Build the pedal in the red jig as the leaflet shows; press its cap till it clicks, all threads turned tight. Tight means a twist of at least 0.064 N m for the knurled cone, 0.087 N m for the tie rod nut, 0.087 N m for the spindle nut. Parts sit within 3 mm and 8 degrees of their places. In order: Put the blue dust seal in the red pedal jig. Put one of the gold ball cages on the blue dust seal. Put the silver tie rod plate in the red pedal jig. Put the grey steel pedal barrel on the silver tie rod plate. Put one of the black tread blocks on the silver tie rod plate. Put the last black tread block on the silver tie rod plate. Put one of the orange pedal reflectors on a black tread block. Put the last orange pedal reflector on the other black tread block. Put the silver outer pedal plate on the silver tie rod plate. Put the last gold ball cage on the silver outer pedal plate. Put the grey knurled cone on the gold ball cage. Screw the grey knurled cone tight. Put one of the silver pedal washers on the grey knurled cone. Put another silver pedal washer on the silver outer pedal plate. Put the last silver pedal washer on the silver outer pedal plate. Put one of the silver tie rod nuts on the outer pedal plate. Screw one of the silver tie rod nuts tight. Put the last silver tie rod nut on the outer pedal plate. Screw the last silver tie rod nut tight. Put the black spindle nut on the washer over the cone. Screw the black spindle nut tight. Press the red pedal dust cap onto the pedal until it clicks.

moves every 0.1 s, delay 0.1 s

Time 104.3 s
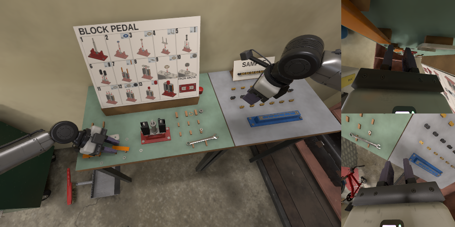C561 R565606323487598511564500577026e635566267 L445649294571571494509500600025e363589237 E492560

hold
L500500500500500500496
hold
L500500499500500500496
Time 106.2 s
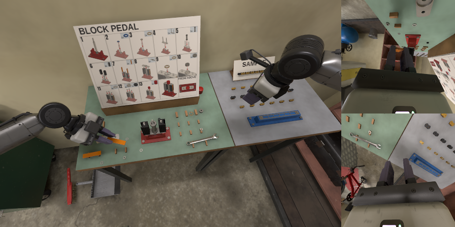C561 R565606323487598511564500577026e635566267 L446630297563576483526500597015e364582241 E492560

L520481521509541517500
L522484519512543516500
L523485515514543514500
L523486512515542511500e538478532
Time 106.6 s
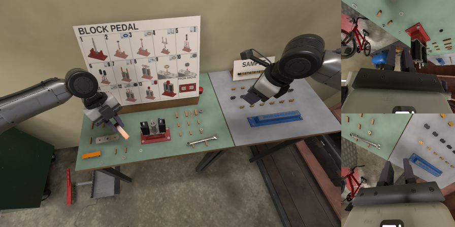C561 R565606323487598511564500576026e635566267 L454622305528590468576499565015e379573262 E492560

L523486509517542509500e532478524
L523486506519542506500e524480516
L522487503519542503500
L520488500519542500500
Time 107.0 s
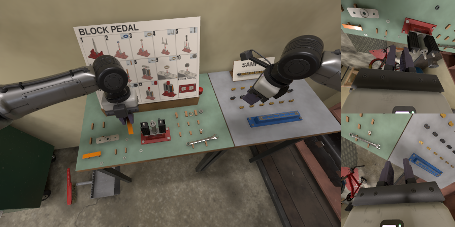C561 R565606323487598511564500577026e635566267 L464617308502599484600500509015e393565272 E492560

L518487499519542496500
L515487497518543494500
L512488496517542491500e485501490
L510489496515542488500e479505486
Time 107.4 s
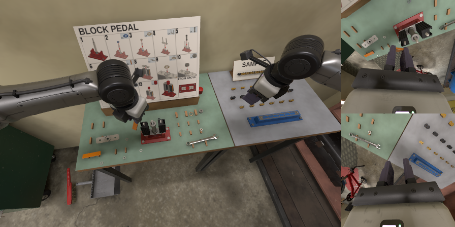C561 R565606323487598511564500577026e635566267 L471611308506599510586500449015e394563273 E492560

L507490497513542486500e477512484
L504491498511542485500e475518482
L502494499509541483500e479521483
L501498501506538484500
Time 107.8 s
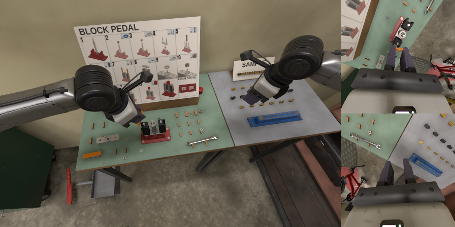C561 R565606323486598511564500577026e635566267 L474608306534593515542500409015e385567267 E492560

L500506501504525489500
L500512501502511495500
L500510500
L500505500
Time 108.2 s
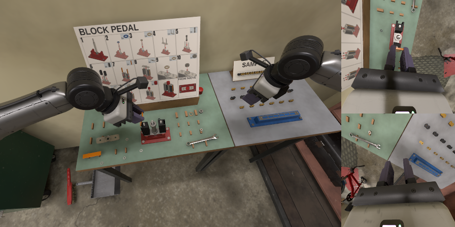C561 R565607323487598511564500577026e635566267 L474610307550586507513500401015e380575263 E492560

hold
L500500500
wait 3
L501501500
L502503500500501500500
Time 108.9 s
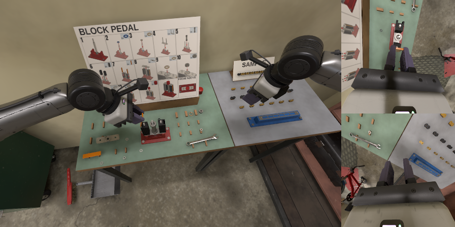C561 R565607323487598511564500577026e635566267 L474611307550587507513501401015e380576263 E492560

L502503500
L501502500
L501501500500500499500
L500501500500500497500
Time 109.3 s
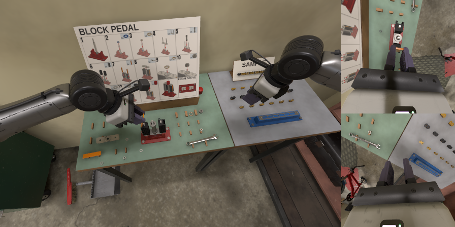C561 R565607323487598511564500577026e635566267 L474612307550587506512501401015e381576263 E492560

L497500499501500492500
L494501499502500487500
L492503499502500484500
L492503499502500484500
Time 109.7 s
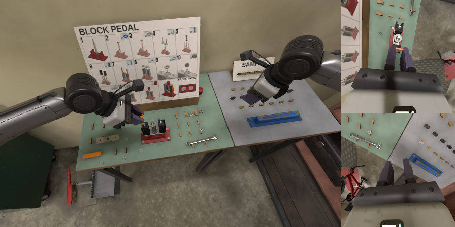C561 R566607323487598511564500577026e635566267 L473612307558581508512501401015e377580259 E492560

L495502499501500489500
hold
hold
hold
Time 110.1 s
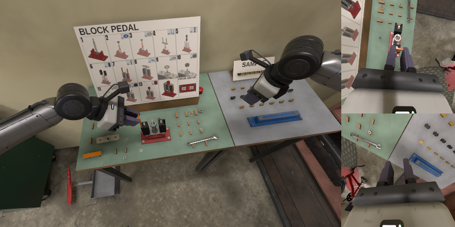C561 R565607323486598511564500577026e635566267 L471613306570571509512500401015e373586254 E492560

L500509500
L500519500500499500500e500505499
L500525499500498500500
L500524499
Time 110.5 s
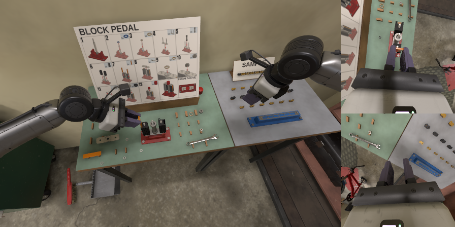C561 R565606323487598511564500577026e635566267 L471616306570571509513500401015e373587254 E492560

L500520499
L500515500
hold
hold
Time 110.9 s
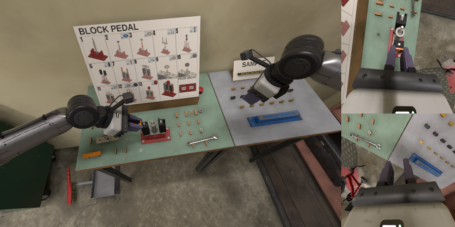C561 R565606323487598511564500577026e635566267 L471625306570571510514500401015e373590253 E492560

L500502499
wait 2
L500502499500500501510
L500502500500500501506
hold
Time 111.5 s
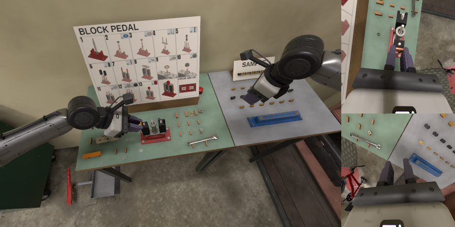C561 R565606323487598511564500577026e635566267 L471625306570571511514501401015e373590252 E492560

L500502499499500500500
R496499498500499500500 L497498499499499501500
R489498493500498500500 L490494498499498502500
R477501487500496500500 L478490498499494504500
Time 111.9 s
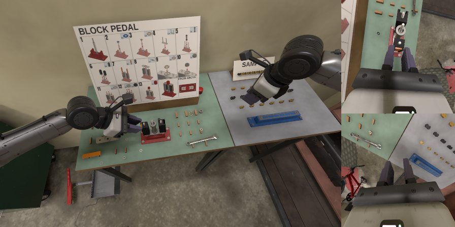C561 R564606322486598511564500577026e635566267 L470625306569571511515500401021e373590252 E492560

R464507480501493501500 L465489497498488508500
R455512475501491501500 L456489496497484511500
R451513472500490501500 L451488495496482512500e480477474
R451512472500490501500 L448487494495481513500e481475473
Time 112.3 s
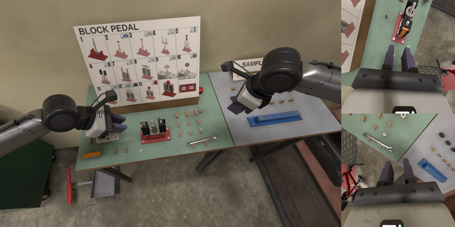C561 R549609314485598511556500583026e631566272 L455620304558579519532500405021e366584245 E492560

R451512472500490501500e471501527 L447486494494481513500
R451513472500490501500e467500528 L448487494493481512500
R451513472500490501500e465500528 L448487494492481511500
R451514472500490501500 L448488493491481511500
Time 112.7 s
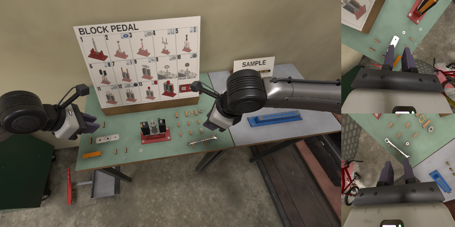C561 R529614302482598509543500590026e619567284 L434615302536590525557500418021e359575234 E492560

R451512472500490501500 L448487492491481511500
R450512474500490501500 L450487493491482510500
R449514477501490502500 L454488494491483508500
R447514483500490502500 L464491495492486506500
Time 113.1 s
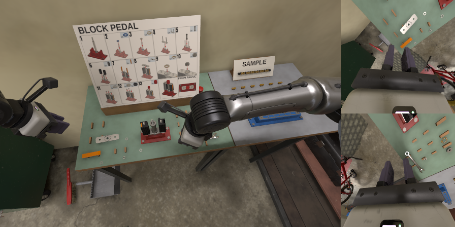C561 R508619291480598506529500596026e601569295 L412609299517596521577500436021e356570225 E492560

R446514489500489501500 L475493496494490504500
R444513496500489501500e442509513 L486496498496495502500
R444513500500489501500e444507509 L494498499498498501500
R444513502500490502500e446508505
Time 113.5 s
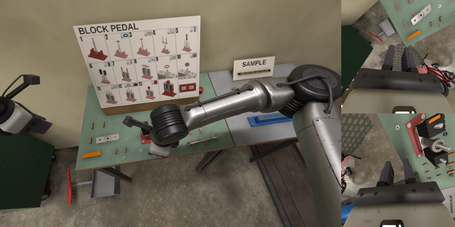C561 R485626287478598503514500599026e577574303 L403607298510598515584500446021e355570222 E492560

R445514502500490502500
R445514502501490502500
R444514503501489501500
R444514504500489501500
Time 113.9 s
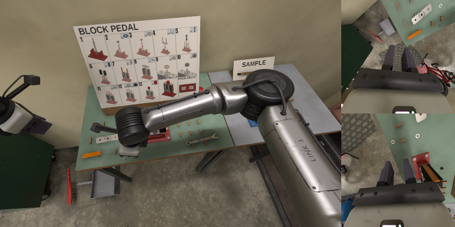C561 R461632288476597500499500600026e555578304 L403607298509599514584500446021e355569222 E492560

R444513504500490502500
R448514503500491502500
R454515503501491501500e457510485
R467516502501494501500e470507488
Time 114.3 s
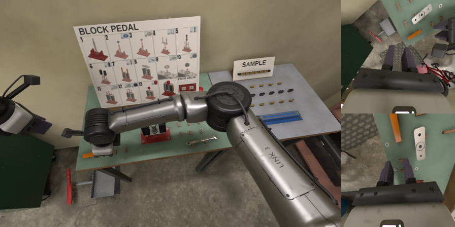C561 R439637289475597496485501599026e534584300 L403607298509599514584500446021e355569222 E492560

R484518502500497501500
R497516503
hold
R501502501
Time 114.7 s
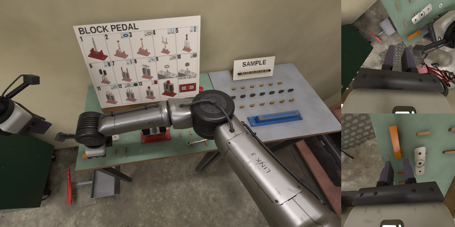C561 R432644290475597494480501598026e525587296 L403606298510598514584500446021e355569222 E492560

hold
hold
hold
R500506500
R498511500
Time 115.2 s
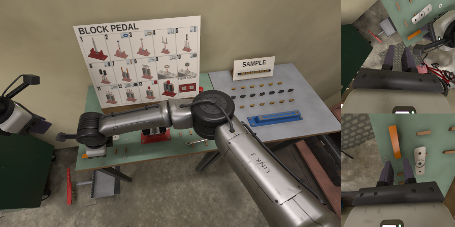C561 R432644290474597495480500598026e525588296 L403606298510598514584500446021e355569222 E492560

R498514500
R498513500501500500500
R500512501
R500509500
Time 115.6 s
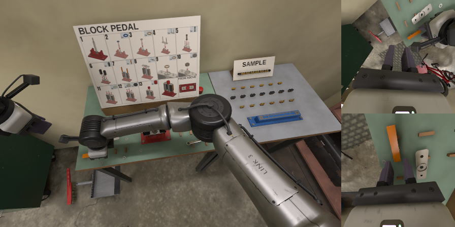C561 R432649290475597495480500598026e524591295 L403606298509598514584500446021e355569222 E492560

R500506500
hold
hold
R500500500500500500496
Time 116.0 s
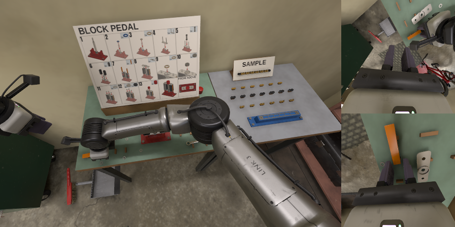C561 R432652290474597495480499598026e524592294 L403606298509598514584500446021e355569222 E492560

hold
hold
hold
R500500500500500500496
hold
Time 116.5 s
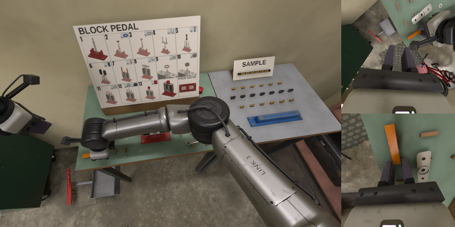C561 R432652290474597495480499598018e524592294 L403606298510598514584500446021e355569222 E492560

R500500500500500500496
hold
R500500500500500500496
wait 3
R503491499500503499500
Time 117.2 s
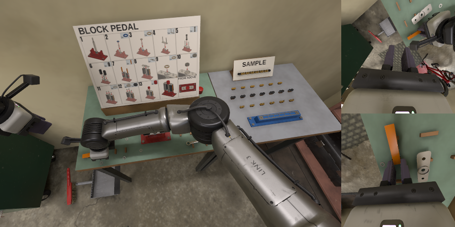C561 R432652290474597495480499598015e524592294 L403606298510598514584500446021e355569222 E492560

R508482497500508497500
R518475492500520492500
R528473487500532486500e503472506
R531470484498540483500e502469505
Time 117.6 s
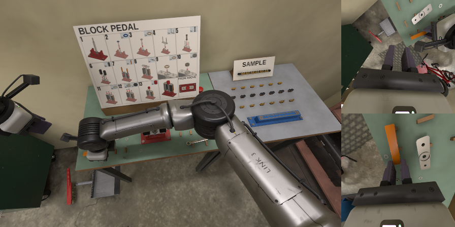C561 R437644287481598500501500600015e525588296 L403606298510598515584500446021e355569222 E492560

R529469484495543482500
R525468486492544483500
R522467489489545484500
R519468494486545486500e505490503
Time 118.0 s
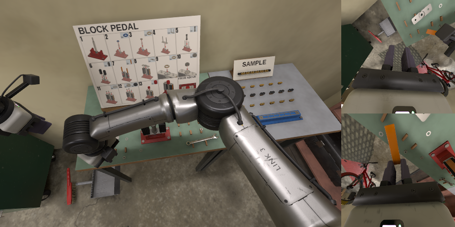C561 R448631281505600496558500581015e526577298 L403606298510598514584500446021e355569222 E492560

R516469498485545488500e512491505
R514469504483545490500
R514470509482545493500
R515470515481545497500
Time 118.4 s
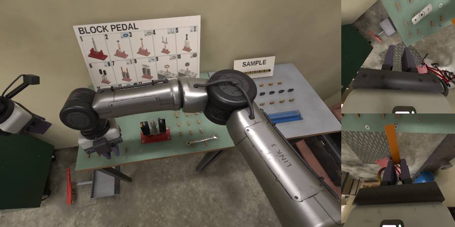C561 R455618281509594468596501529015e531574300 L403606298510598514584500446021e355569222 E492560

R517471519481544500500
R520472523481544503500e555506509
R523472526482545505500e563506506
R527473529483545508500e569506502
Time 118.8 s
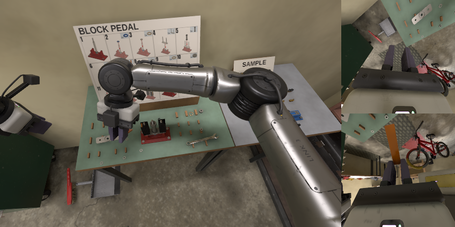C561 R462606289479582447594501465015e549577304 L403607298510598515584500446021e355569222 E492560

R531474530484544511500e575507496
R536474529487543514500e578508489
R539476528490542515500e578506482 L500500500
R538486524492539514500
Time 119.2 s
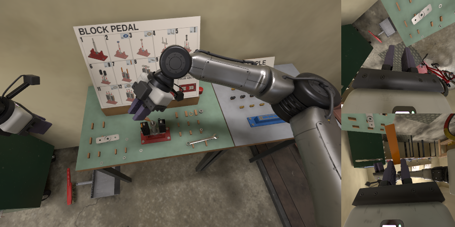C561 R476595302435564460554501416015e580579302 L403607298510598515584500446021e355569222 E492560

R534498519494533513500
R522514512497521509500
R510527505499509504500
R502529502500503501500
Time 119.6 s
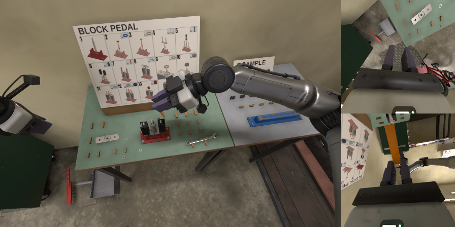C561 R488596309415551486516500401015e604583293 L403607298510598514584500446021e355569222 E492560

R500523501
R500512500
hold
hold
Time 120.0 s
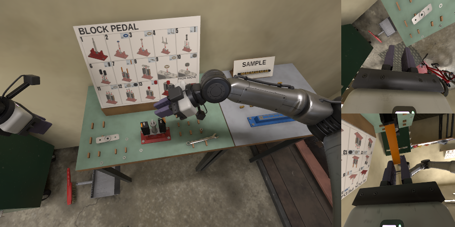C561 R488604309414550487515500401015e606588291 L403607298510598514584500446021e355569222 E492560

hold
hold
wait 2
R498501500500498500500
R496502500500496500500
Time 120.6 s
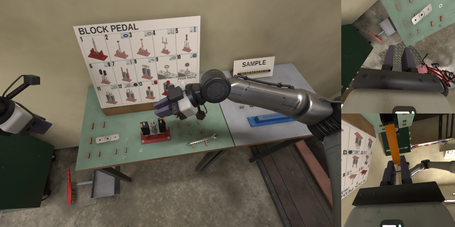C561 R488604309415550487515500401015e606588291 L403607298510598514584500446021e355569222 E492560

R497503500
R499502500
R500501500500500501500
R501500500499500503500
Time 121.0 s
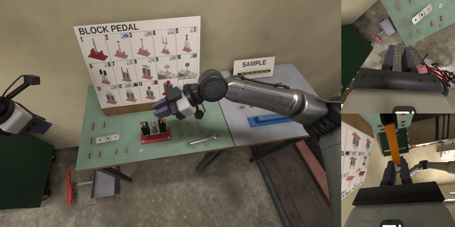C561 R487605309415550484519500402015e604589292 L403607298509598514584500446021e355569222 E492560

R504499501498500508500
R509499501498500513500
R512500502497500516500
R511501502497500516500
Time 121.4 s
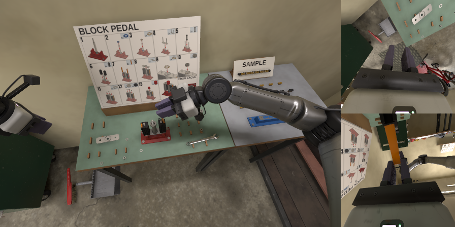C561 R490605309409538483519501402015e607594289 L403607298510598515584500446021e355569222 E492560

R507501502498500511500
hold
hold
hold
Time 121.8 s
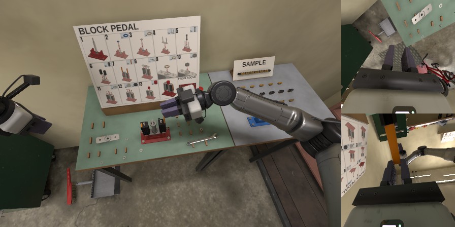C561 R492605310405526482519501402015e610604284 L403607298510598514584500446021e355569222 E492560

hold
R500507500
R500515500500501500500
R500521500500502500500
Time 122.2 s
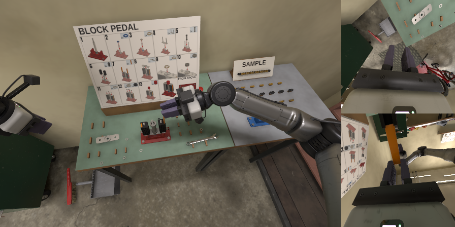C561 R492607310405526482519501402015e610604284 L403607298510598514584500446021e355569222 E492560

R500521499
R500521500500501499500
R500519500500501500500e500506497
R500515500500501500500
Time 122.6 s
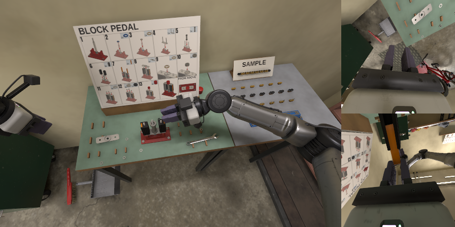C561 R492615310405526484516501401015e610608282 L403607298510598514584500446021e355569222 E492560

R500511500
hold
hold
hold
